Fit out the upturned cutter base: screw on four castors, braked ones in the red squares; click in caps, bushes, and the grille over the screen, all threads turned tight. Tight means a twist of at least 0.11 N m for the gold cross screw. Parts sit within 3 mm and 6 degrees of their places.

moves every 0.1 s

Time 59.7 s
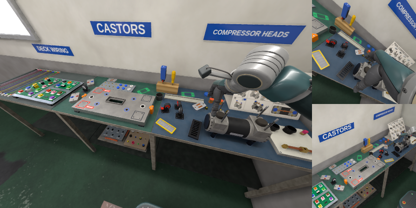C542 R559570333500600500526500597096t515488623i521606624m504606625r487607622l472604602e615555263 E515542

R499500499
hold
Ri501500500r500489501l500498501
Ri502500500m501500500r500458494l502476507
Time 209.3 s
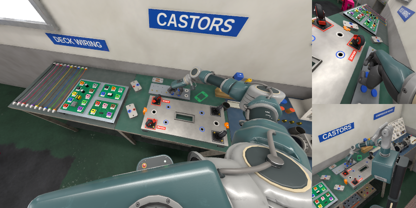C560 R532659368496599488403499525009t517530606i518565608m506543574r490540566l478539559e596580301 E490560

R470524535502516499500
R474527531502514499500
R481528522502511499500
R488526514502507499500e468515512
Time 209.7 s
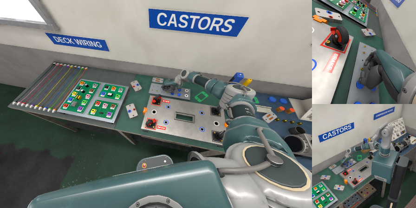C560 R522670379495599490409499542009t517530606i518565608m506543574r490540566l478539559e582587308 E490560

R495521506501504499500e475511508
R499514501
R501509498
R502506498t500499501
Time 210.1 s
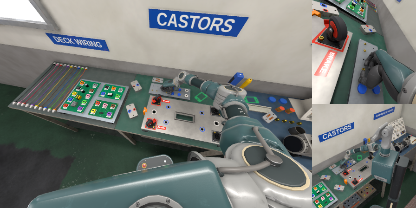C560 R521675381495599490410500544008t518531606i518565608m506543574r490540566l478539559e577590309 E490560

hold
Rt499497501
hold
hold
Rt499503501i500495500
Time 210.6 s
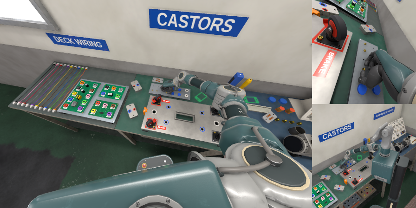C560 R521675381495599491410500544007t519531606i518564608m506543574r490540566l478539559e576590310 E490560

hold
hold
Rt499497500i500495500
hold
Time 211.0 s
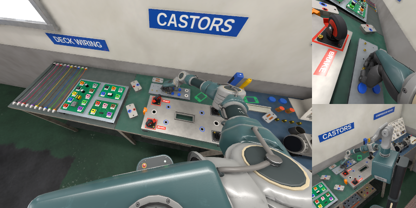C560 R521675381495599491410500544002t518534606i518559607m506543574r490540566l478539559e576590310 E490560

Ri500496500
Ri500496501
Ri500498501
Rt499500500i500501500m500501500r500500499
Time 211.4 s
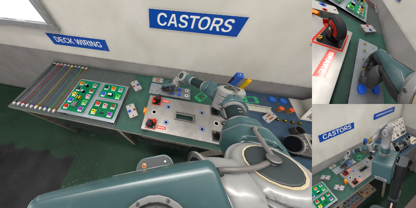C560 R521675381495599491410500544002t518532606i519556608m506543574r490540566l478539559e576590310 E490560

Ri500501499m500501499l501500499
Ri500499500m500501498r500500498
Ri500499500
hold
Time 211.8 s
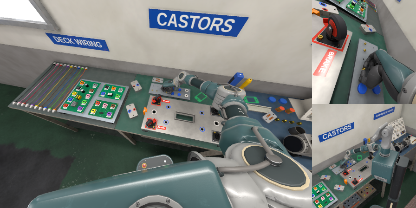C560 R521675381495599491410500544002t518533606i519556607m506544572r490540564l479539558e576590309 E490560

hold
R503501498
R502500498
R502498499
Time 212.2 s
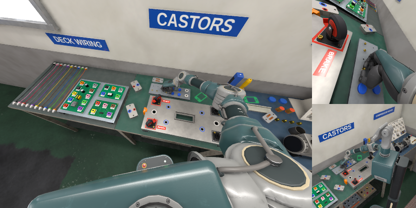C560 R521675381495599491410500544002t518533606i519556607m506544572r490540564l479539558e576590309 E490560

R501496499
R501493499l500500499
R500491498t500501500
R501490498
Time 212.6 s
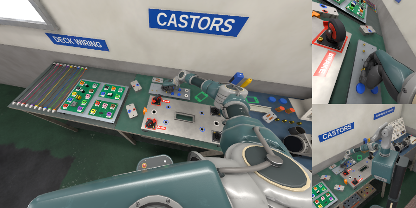C560 R521673381495599491410500544003t517532606i519556607m506544572r490540564l479539557e577589309 E490560

R501490498
R501493498i500499500
hold
hold
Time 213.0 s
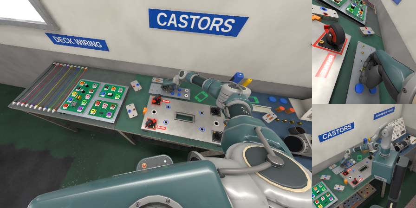C560 R521670381495599491410500544002t518533606i519556608m506544572r490540564l479539557e579588309 E490560

hold
hold
hold
R501499498
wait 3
R504496498
R507492496500498501500
R515486492500494501500
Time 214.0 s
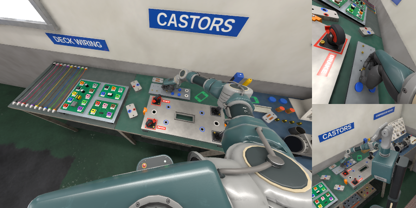C560 R522669381495599491410500543002t518533606i519556608m506544572r490540564l479539557e581587309 E490560

R523483487500490501500
R534480482500486501500
R541479477499482501500e519489492
R546480475499480501500e518488492
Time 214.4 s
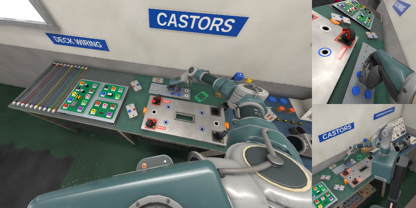C560 R534661374496599490403499526002t518533606i519556608m506544572r490540564l479539557e590583305 E490560

R548481474499480502500e516490493
R549483474499479502500e513491493
R549484474499479501500
R549485474498479501500
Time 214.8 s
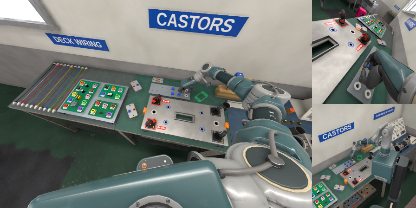C560 R554654364497599488400497497002t518533606i519556608m506544572r490540564l479539557e599578299 E490560

R550487473498479501500
R550489473498479501500
R550490473498480500500
R550491473498479500500
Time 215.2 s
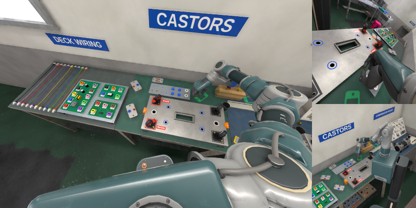C560 R574649354500599486405495468002t518533606i519556608m506544572r490540564l479539557e604574295 E490560

R550492473498479500500
R548496473498480500500e502494500
R544501475499482500500
R536510480499485500500
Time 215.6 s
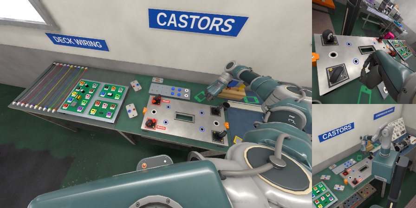C560 R593647344503599485418494444002t518533606i519556608m506544572r490540564l479539557e608571292 E490560

R526519485499489500500
R514527491499493500500
R506531495
R502528497500499499500
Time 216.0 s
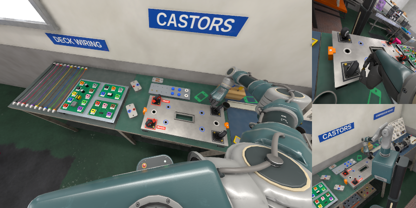C560 R601657340504599485424493435002t518533606i519556608m506544572r490540564l479539557e604576294 E490560

R500522498
R499514498
R499508498
hold
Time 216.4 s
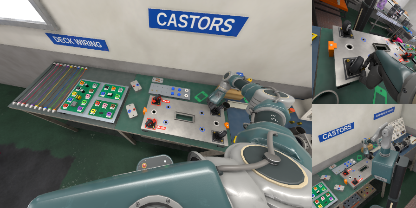C560 R601664340505599485424493435002t518533606i519556608m506544572r490540564l479539557e601580296 E490560

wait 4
R499500498
hold
hold
hold
R499501498
R498502498
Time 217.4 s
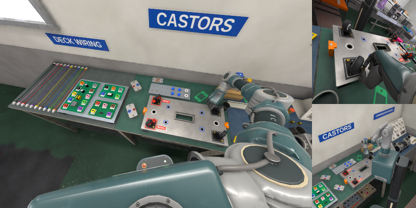C560 R601664340505599485424494435002t518533606i519556608m506544572r490540564l479539557e600580296 E490560

R499504498
R499505498
hold
hold
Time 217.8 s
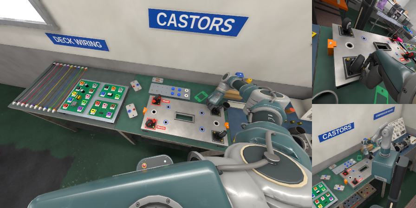C560 R601666340505599485424494435002t518533606i519556608m506544572r490540564l479539557e599581297 E490560

R500500497
hold
hold
R500500498
R500501498
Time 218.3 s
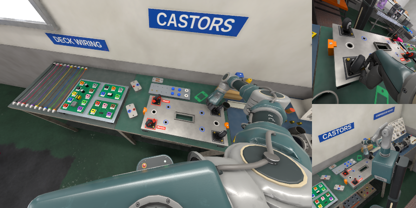C560 R601666340505599485424494435002t518533606i519556608m506544572r490540564l479539557e599581297 E490560

hold
R499501498
hold
hold
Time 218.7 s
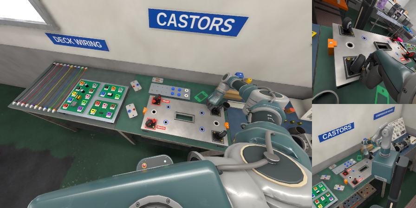C560 R601666340505599485424494435002t518533606i519556608m506544572r490540564l479539557e599582297 E490560

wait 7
Rt500499500i500501500
Rt500498500i500502500
Rt500497500i500503500
Rt500496501i499504500
Rt500497500i499504500
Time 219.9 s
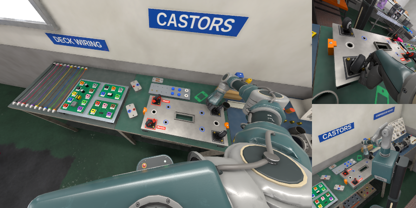C560 R601666340505599485424494435008t518529607i518560608m506544572r490540564l479539557e599582297 E490560

Rt500500499i499504500m500500501r500500501l500500501
Rt500502500m500500502r500500502l500500502
Rt500502500i500502500
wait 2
R499497498t500499500i500501500
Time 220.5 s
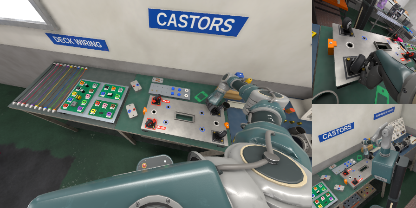C560 R601666340505599485424494435009t518530606i518564608m506544574r490540566l479539559e599582297 E490560

R499492498
R500484498
R500477498
R498470498e510483497
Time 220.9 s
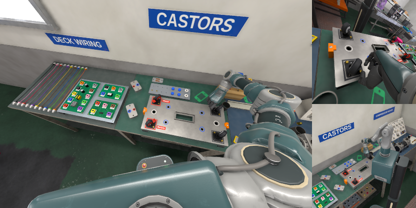C560 R601661340505599485424494435010t518529606i518564608m506544574r490540566l479539559e603578295 E490560

R496467500500502500500e509482498
R490469503500505500500
R481475507500508500500
R470484512500512500500
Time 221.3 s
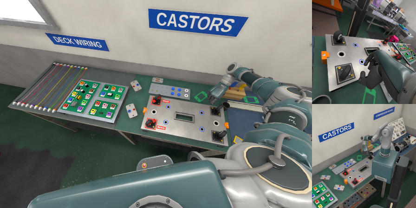C560 R595647343504599485419494441010t518529606i518564608m506544574r490540566l479539559e608571292 E490560

R463493516501516500500
R457499518501519500500
R454501519501520500500
R452503520501520500500
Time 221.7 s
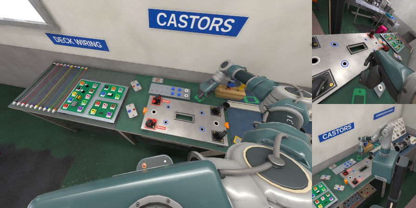C560 R580647349501599485408495461010t518529606i518564608m506544574r490540566l479539559e606572293 E490560

R453505520501520500500e489505510
R454506519501521500500
R454506520501521500500
R454508519501520500500
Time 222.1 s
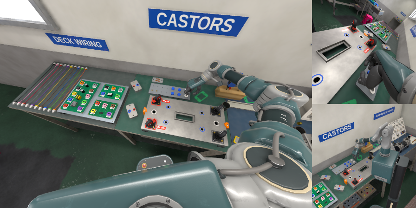C560 R558649359497599485400496492010t518529606i518564608m506544574r490540566l479539559e604574296 E490560

R454510519501520499500
R454511519501521499500
R454511520501521499500
R455512519501520499500e479508516
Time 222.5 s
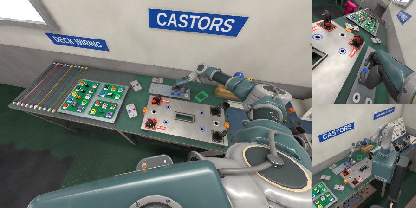C560 R539654367494599487402497521010t518529606i518564608m506544574r490540566l479539559e598578300 E490560

R455513519501520499500e477507517
R456514519501520499500e474508518
R456516519501520499500e471509519
R457517519501520499500
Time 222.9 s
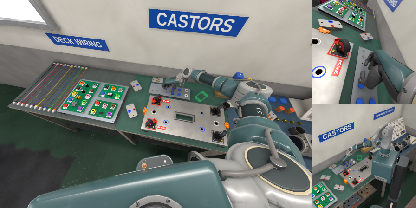C560 R521660376492599489412499548010t518529606i518564608m506544574r490540566l479539559e590581306 E490560

R457517519501520499500
R461518516501519499500
R466520514501517499500
R475521510501513499500
